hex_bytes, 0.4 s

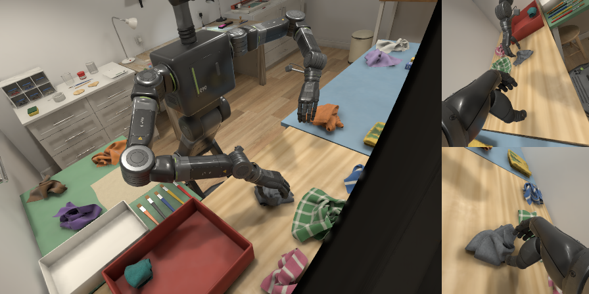R 61 760 608, 0 100 0, 99 0 16, 52, tips 15 13 124, 21 80 125, 4 80 125, -13 81 122, -28 83 109. L 245 650 913, -3 100 -6, 42 7 91, 62, tips 15 -8 124, 21 -85 125, 4 -85 125, -13 -86 122, -28 -88 110. Base. Camera 1619, -11 64 76, 99 17 0

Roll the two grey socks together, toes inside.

7F47EB8F67F87FB80175A8008008008008008008008008008008008008008008007FA8038038008008005A7800800800800800800800800800800800800800800800800800800
